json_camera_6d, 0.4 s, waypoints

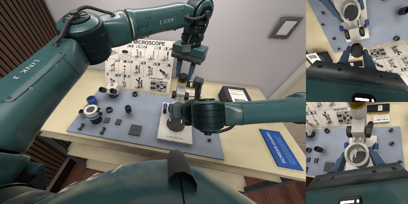R 104 24 461, -6 -2 100, 100 -6 6, 66. L 124 -107 475, -1 70 72, -81 -42 40, 37. Base. Head 10 46. Camera 1344, 0 -70 -72
{"right": {"position": [0.104, 0.024, 0.461], "rotation": [-0.055, -0.998, -0.021, 0.997, -0.056, 0.059], "gripper": 0.066}, "left": {"position": [0.124, -0.107, 0.475], "rotation": [-0.583, 0.582, -0.567, -0.813, -0.422, 0.402], "gripper": 0.037}, "base": [0.000, 0.000, 0.000], "head": [0.173, 0.802]}

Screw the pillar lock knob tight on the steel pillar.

{"right": {"position": [0.104, 0.024, 0.461], "rotation": [-0.055, -0.998, -0.021, 0.997, -0.056, 0.059], "gripper": 0.066}, "left": {"position": [0.124, -0.107, 0.475], "rotation": [-0.583, 0.587, -0.562, -0.813, -0.426, 0.398], "gripper": 0.030}, "base": [0.000, 0.000, 0.000], "head": [0.171, 0.801]}
